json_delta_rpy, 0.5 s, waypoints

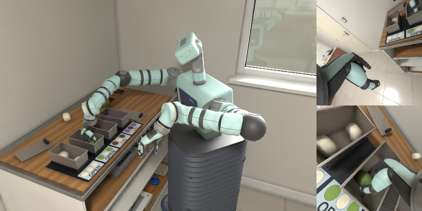R 626 -79 55, -28 32 -90, 61 -67 -43, 21, tips 12 15 104, 13 62 105, 5 37 56. L 461 271 185, 0 0 -100, -100 0 0, 26, tips 13 -13 105, 12 -65 105, 6 -37 62. Base. Camera 765 1055 849, -36 -81 -47, -91 41 -1

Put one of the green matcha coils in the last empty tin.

{"right": {"position": {"x": -3.3, "y": 4.0, "z": -6.9}, "grip": 0.09, "thumb": {"thumb_x": 0.3, "thumb_y": 4.1, "thumb_z": -0.1}, "index": {"index_x": 0.8, "index_y": -4.1, "index_z": 0.0}, "middle": {"middle_x": 0.0, "middle_y": 0.0, "middle_z": -0.1}}, "left": {"position": {"x": -0.1, "y": 0.0, "z": 0.0}, "grip": 0.31, "thumb": {"thumb_x": 0.0, "thumb_y": 0.3, "thumb_z": 0.0}, "index": {"index_x": 0.1, "index_y": 0.8, "index_z": 0.0}, "middle": {"middle_x": 0.0, "middle_y": 0.0, "middle_z": 0.1}}}
